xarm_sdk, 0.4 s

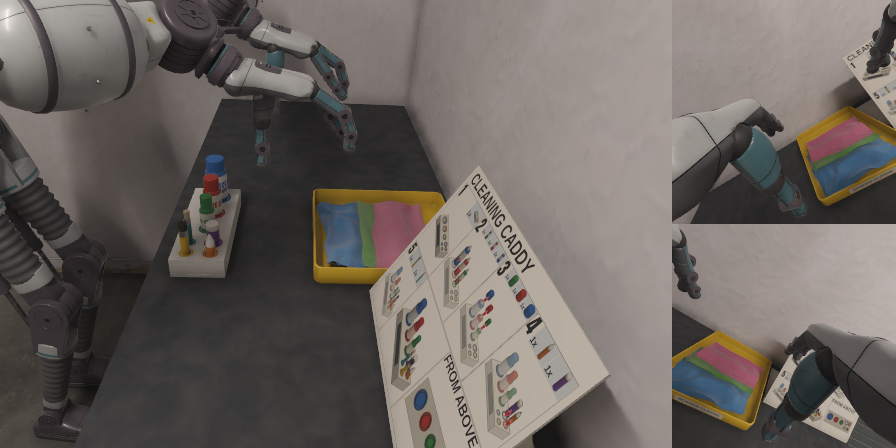R 684 -329 259, 30 0 -95, 95 -2 30, 119, tips 21 -14 152, 30 130 153, 6 130 154. L 688 -88 259, 30 -1 -96, -96 0 -30, 119, tips 21 13 152, 30 -128 154, 6 -130 155. Base. Camera 686 -1106 611, 6 84 -54, 100 -4 6
right.set_servo_cartesian([684.3, -329.3, 259.4, 162.4, -0.3, 89.0])
right.set_gripper_position(850)
right.move_thumb(20.9, -13.9, 151.6)
right.move_index(29.8, 130.1, 153.4)
right.move_middle(5.7, 130.4, 154.5)
left.set_servo_cartesian([687.7, -87.5, 258.8, -162.8, -0.4, -90.4])
left.set_gripper_position(850)
left.move_thumb(21.4, 13.5, 151.9)
left.move_index(30.0, -128.0, 154.1)
left.move_middle(5.8, -130.0, 154.5)
base.move(0.0, 0.0, 0.0)

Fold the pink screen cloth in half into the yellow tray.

right.set_servo_cartesian([646.9, -332.0, 277.5, 161.7, -0.5, 89.0])
right.move_thumb(21.0, -14.1, 151.6)
right.move_index(29.8, 130.1, 153.6)
right.move_middle(5.8, 130.7, 154.4)
left.set_servo_cartesian([651.9, -80.0, 277.6, -162.2, -0.7, -90.4])
left.move_thumb(21.3, 13.6, 152.2)
left.move_index(30.0, -129.4, 153.7)
left.move_middle(5.8, -130.2, 154.5)
base.move(-0.2, 0.1, 0.0)
